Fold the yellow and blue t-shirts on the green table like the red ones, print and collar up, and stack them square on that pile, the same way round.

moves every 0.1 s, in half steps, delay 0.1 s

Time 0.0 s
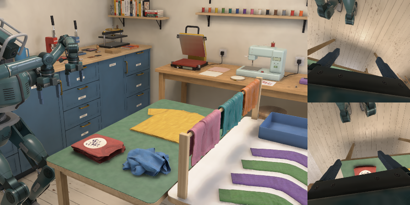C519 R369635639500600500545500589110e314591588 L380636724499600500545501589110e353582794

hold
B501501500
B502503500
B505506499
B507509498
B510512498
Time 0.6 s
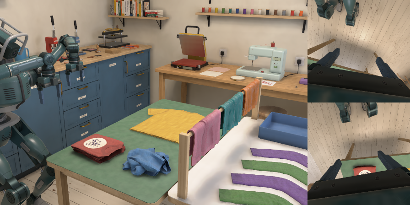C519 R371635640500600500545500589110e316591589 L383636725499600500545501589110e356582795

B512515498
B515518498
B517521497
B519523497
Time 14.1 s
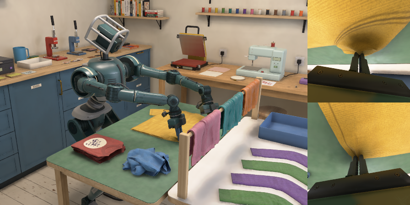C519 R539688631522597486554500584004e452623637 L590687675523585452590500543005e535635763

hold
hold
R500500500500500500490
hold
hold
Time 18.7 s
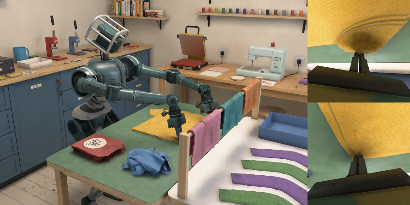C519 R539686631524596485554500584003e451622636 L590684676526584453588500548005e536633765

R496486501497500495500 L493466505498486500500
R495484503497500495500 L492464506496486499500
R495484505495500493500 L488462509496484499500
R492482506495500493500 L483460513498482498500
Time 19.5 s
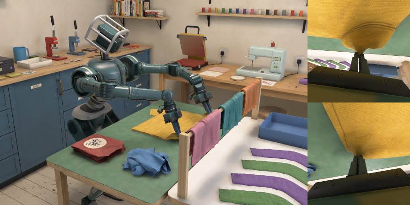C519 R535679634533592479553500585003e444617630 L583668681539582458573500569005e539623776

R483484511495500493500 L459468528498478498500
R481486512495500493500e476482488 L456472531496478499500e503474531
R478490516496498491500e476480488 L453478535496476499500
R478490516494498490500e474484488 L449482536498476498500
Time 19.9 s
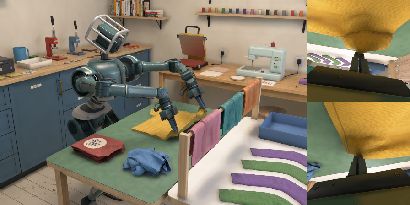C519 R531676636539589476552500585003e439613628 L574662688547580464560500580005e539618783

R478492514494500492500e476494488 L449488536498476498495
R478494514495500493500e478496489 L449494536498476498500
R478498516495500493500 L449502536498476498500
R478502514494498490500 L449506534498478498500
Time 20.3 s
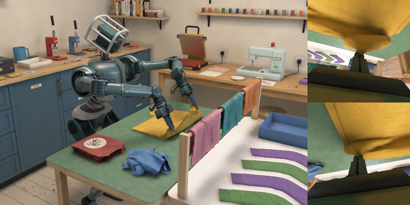C519 R526675639544586473552500585003e434612625 L563660695555579472546500589004e539616786

R480504514494498490500 L451512534498478498500
R481504512495500493500 L456516531498478498500
R483506513495500493500 L458522530498478498500
R483508511495500493500 L461524526500478498500
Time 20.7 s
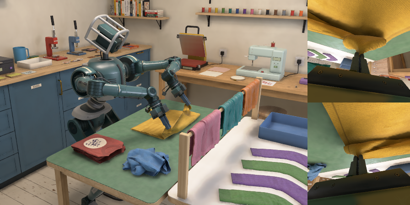C519 R522676642549582470552500586003e430612624 L553663702561577480531500595004e539617786

R486510509495498493500 L466528523500480498500e500506484
R488510508495498493500 L471530520500480498500e499506479
R488512508497500493500 L475532519500482498500
R490512506497500493500 L478532516500482498500
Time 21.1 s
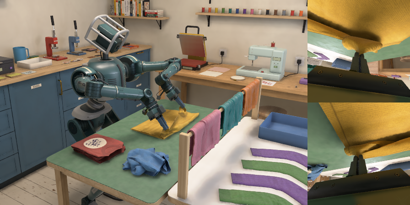C519 R519678644554578468551500586003e428614622 L547669707564576489518500598004e539619782

R493510505497500495500 L483530511498484498500
R495510505497500495500 L486528509498486498500
R495510503497500495500 L490526508500488498500
R497510503497498495500 L492522506500490498500
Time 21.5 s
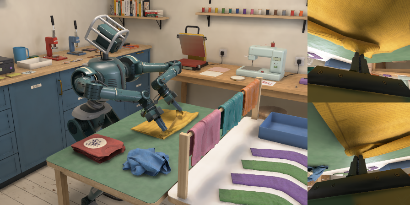C519 R518680645557575467551500586003e428616622 L543675709567574495507500600004e539623779

L495514503500494500500
R500502500
hold
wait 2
R502496498 L509490496500502500500
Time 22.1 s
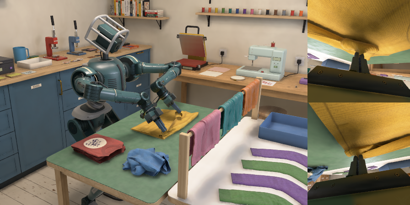C519 R518681645558574466550500586003e427617622 L543677709567574497505500600004e539624778

R505492495500502500500 L519478490500508500500
R508488494 L526470483500512500500
R510488494 L529468480500514500500
R512488494 L532466476500514498500e500474510
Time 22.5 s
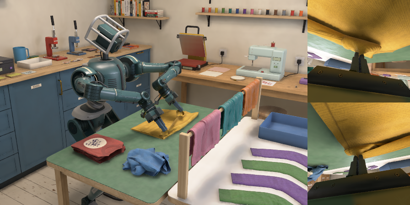C519 R519679644557574466551500586003e428616622 L547672707566575493511500599004e539621780

R512488494500502500500 L536468475500516498500
R512488492 L539476472500518500500
R514490491 L542484470500520500500
R517496489 L544492469498524500500
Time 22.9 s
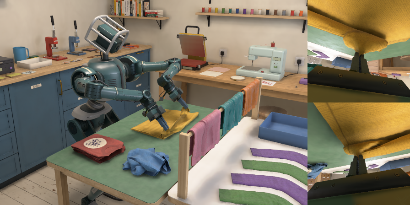C519 R522677643557574465552500585003e429615623 L555667701565575485523500597004e539618782

R517498489500502500500 L546498469498526500500
R515498489 L544502471500526500500
R515498489 L542500469500524498500e501498506
R517500489 L542500469500524498500
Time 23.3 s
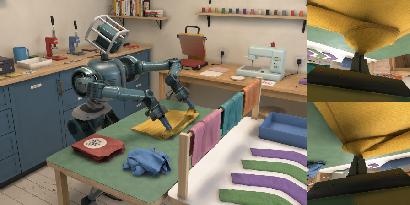C519 R526676640557574465553500585003e431615623 L565666694561574472542500591004e539619784

R517500489 L539500472500524500500
R515500489500502500500 L537502473500522500500
R514498491 L534500477498518500500
R512498492 L529502480500516500500
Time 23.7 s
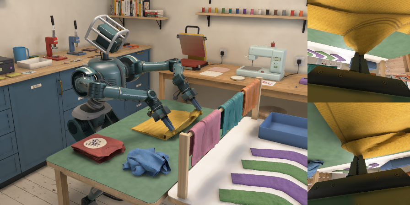C519 R528676638556574464553500584003e433615624 L572667689556574464554500584004e539620784

R510500494 L524500485500514500500
L513500489
R502500498
hold
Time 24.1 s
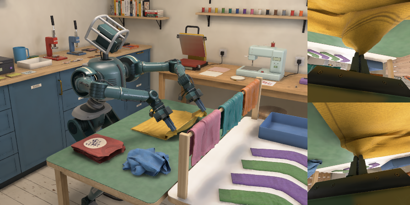C519 R530676637556574464554500584003e433615625 L576667686553574459561500579004e539621783

hold
hold
hold
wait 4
R498500502500500498500 L495500505498498498500
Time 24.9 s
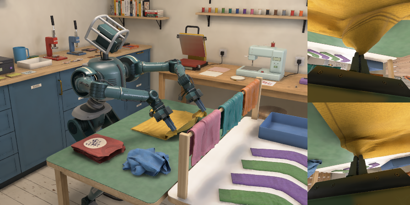C519 R530676637556574464554500584003e434615625 L576667686553574459561500580004e539621783

R495500503498500498500 L485500511498494498500
R490500506497500495500 L480500516499490496500
R490500506497500495500 L478500517497488495500
R490502506497500495500 L475502519497488495500e500494508
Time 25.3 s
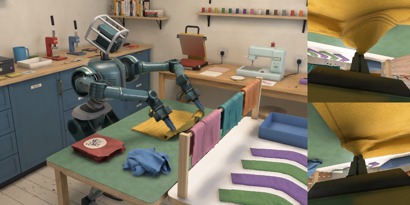C519 R529676638558572463554500584003e432616624 L573667688557572461556500583004e540621785

R490502508497500495500 L473502520497486495500
R488502508495500493500 L470502522497484495500
R488500508495500493500 L468502524495484493500
R488502508495500493500e496498499 L468504524495484493500
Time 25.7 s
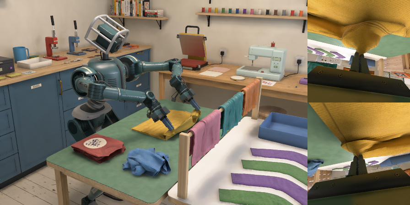C519 R527676639561569461554500584003e431617623 L567667693564569466547500588004e540621786

R488502508495500493500 L470506524497482493500
R488502508495500493500 L470510522497482493500
R488504508497500495500 L470514522497484493500
R490506508497500495500 L473518520497486493500e499504487
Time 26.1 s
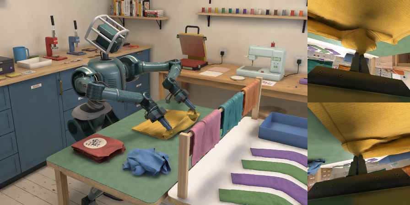C519 R524677641565564459553500585003e429617623 L560669698572564473535500594004e540623785

R490506506495500493500 L475520519497486493500
R491506504 L476520517499486494500
R491504504497500495500 L478522517499488496500
R493506505497500495500 L482520514499490496500
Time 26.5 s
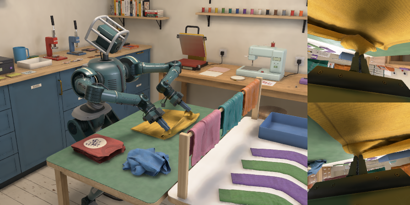C519 R522678642567561458553500585003e428619622 L555673702577560479526500597004e539625782

R495506505 L487516511499492496500
L490510506500494498500
hold
hold
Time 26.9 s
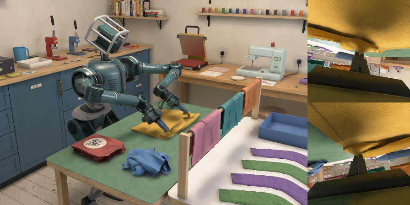C519 R521678643568559457553500584003e428620622 L553675704579559483522500598004e539626781

R500500500
hold
R500500500498500500540 L502498500498500500540
R500500500498500500540 L502498500498500500540
R500500502500500500538 L500500500500500500536
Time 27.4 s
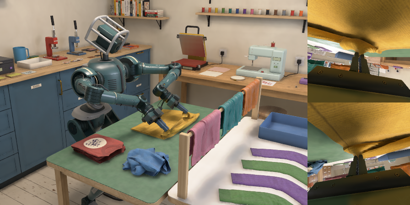C519 R521678643568559457553500585011e428620622 L553675704579559482522500598013e539626781

hold
R500500500
hold
hold
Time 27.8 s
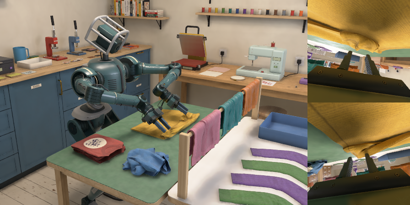C519 R521678643568559457553500584045e428620622 L553675704579559482522500598045e539626781

hold
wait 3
R490496506503500503500 L490496506501502504500
R480490514506500508500 L479488512502502509500
R471484520508500512500 L471482520503502513500
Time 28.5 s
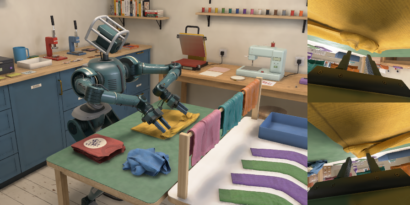C519 R520678644567561458554500584045e427619622 L552675704578560482523500597045e540626782

R466480523509500514500 L466480523504504517500
R460478524513502517500 L461478526506506520500
R453476524514504520500 L458476530507508522500e501478531
R452474524514506522500 L458476533509510525500e499472533
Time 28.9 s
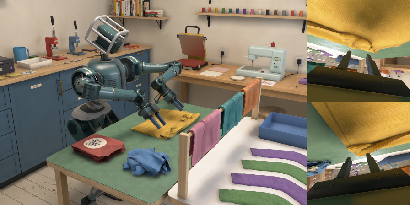C519 R512674648560571462554499584045e424613621 L544670709569570482526500597045e540623787

R447472525516506522500 L457474535511512525500
R447472525517508522500 L457476537513514525500
R444470522519508523500 L458474540512516527500
R446470521517508522500 L462476541510516527500
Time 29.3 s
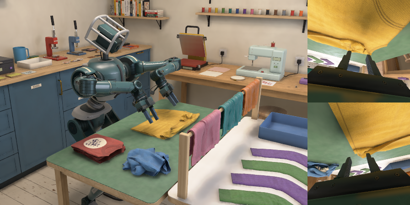C519 R501667653546583468559499581045e420608621 L535665717553583482535498594045e539618796

R447472519517508522500 L464476541511514525500
R447472515516508522500 L466478541511514525500
R448472511516508520500e475480501 L470478542511514525500
R453474510514506520500 L475480539512512521500
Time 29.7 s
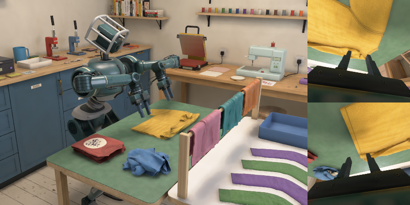C519 R490661657530593477563499577045e415604621 L527660726534592484546499589045e538616805

R457476507514506518500 L477482536510510519500
R464480506513506515500 L481486531508510518500
R469484503509506512500 L486488526507508516500
R479490501504504509500 L492494517504504509500
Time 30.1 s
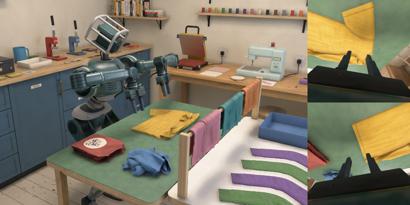C519 R481656658518597485567499574045e411602620 L523656733520597488553500585045e536616810

hold
hold
L500500500
hold
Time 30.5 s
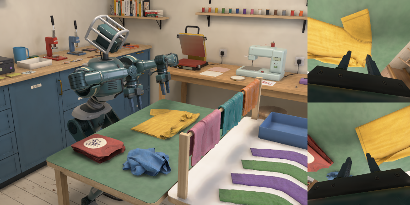C519 R479655658515598486568500574045e411602621 L522655735518598489554500584045e536616811

R505500497502504500500 L505500497502506500500
R512500494504510499500 L510500492502512500500
R516500491504516499500 L513502487504518501500
R518502492504518499500 L514502483504520499500
R521502490504520501500 L517502481504524499500
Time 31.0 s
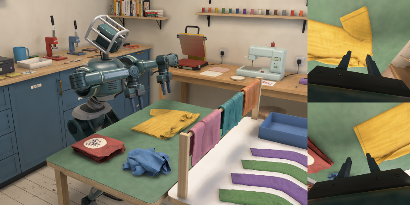C519 R482655657514598487574498568045e412602621 L524656733516598489562499579045e537616809

R525504489504522499500 L519504480504526499500
R527504488504524499500 L521504480506528499500
R528504486506526499500 L521504478506528499500e504498482
R528504486506528499500 L522506476506530499500e504498482
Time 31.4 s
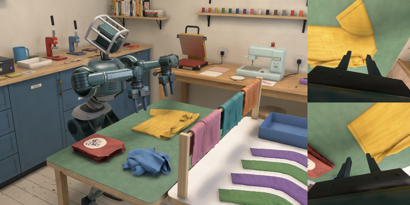C519 R487656655512599488584496554045e416603621 L528656729514598490576496565045e538617805

R530506486506530499500 L522506474506532499500e505502479
R532508487506530499500 L524508475506534499500e504502474
R532510487509532498500 L527508473506536499500
R532510485509532498500 L527510473508536500500
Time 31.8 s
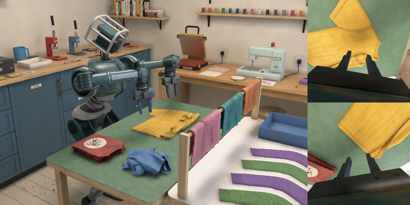C519 R493658652510599490594494535045e421603622 L533658723512599491589493545045e539617800

R534508485506532499500e523498507 L525510473508536500500
R534510485506532499500 L527512473506536499500
R534510485506532499500 L527512473506538501500
R534512485506532499500 L527512473506536501500
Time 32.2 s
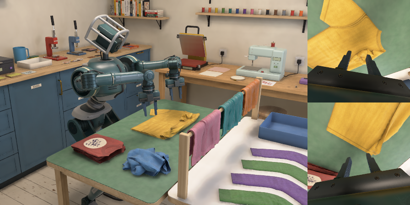C519 R500660649509599493599492511045e426604624 L539660718509599494598492520045e539618794

R536512486506532501500 L527512473506536501500
R534516487503530503500 L527516473504534501500
R532518487503530503500 L525518473503534503500
R532518487503528503500 L524518475503532503500
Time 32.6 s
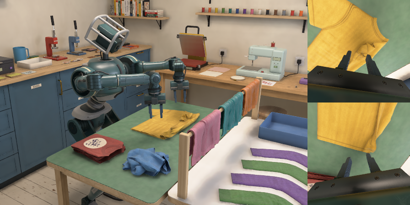C519 R508663646506600495599494488045e433606627 L544663712506600496600494494045e540620788

R532518487503528503500 L524518475503532503500
R531520489503526503500 L524518477504530501500
R529520490504524501500 L521518478504528501500
R527518492504524501500 L519518478502526500500
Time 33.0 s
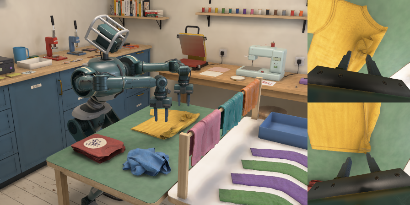C519 R514667643502600497595497469045e440608629 L549667707503600497596496471045e539622782

R525518491502524502500 L519520480502526502500
R522518493502520502500 L519518482503524503500
R520516492502518500500 L516518483504522501500
R518514492502516500500 L514514485502518500500
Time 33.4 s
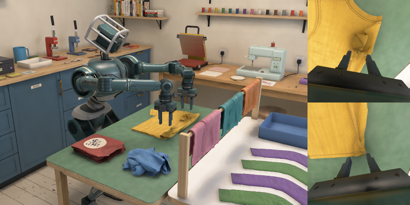C519 R519671642501600499589499454045e444611632 L553671702500600499589499455045e539623776

R516514493502514502500 L513512489502516500500
R511508498502508500500 L510508494
R504502499500504500500 L503504497500504500500
hold
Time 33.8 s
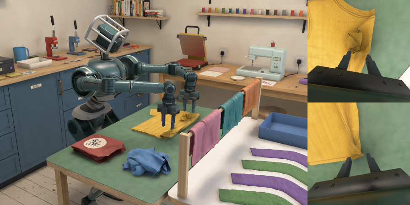C519 R522673641500600500584500446045e447612634 L555673700500600500584500446045e538624773

R500500500500500500500
L500500502
R500508498 L501506506e502498511
R501516496 L499514514e502498517
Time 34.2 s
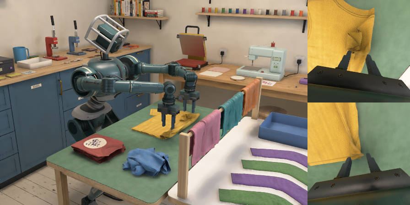C519 R522673641500600500584500446045e447612634 L555673701500600500584500446045e538624774

R499524494 L500522518
R499530496 L502528517
R499528496 L501528513
R498532498 L502534511
